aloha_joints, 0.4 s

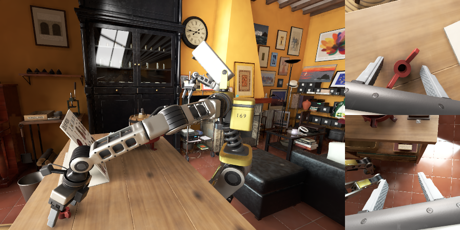R joints 126 78 -98 100 -59 93 -36, 404 -332 306, 20 43 -88, 91 -42 0, 62. L joints 90 78 -123 42 -50 46 -31, 404 728 16, 40 13 -91, 30 -95 0, 75. Torso joints 413. Base. Camera -98 976 425, 43 -88 -20, -90 -44 2
[1.563, 1.362, -2.155, 0.735, -0.869, 0.797, -0.548, 0.68, 2.195, 1.361, -1.704, 1.741, -1.036, 1.624, -0.631, 0.56, 0.413, 0.000, 0.000, 0.000]

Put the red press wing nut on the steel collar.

[1.560, 1.364, -2.152, 0.737, -0.866, 0.793, -0.550, 0.00, 2.195, 1.361, -1.703, 1.742, -1.036, 1.624, -0.631, 0.56, 0.413, 0.000, 0.000, 0.000]
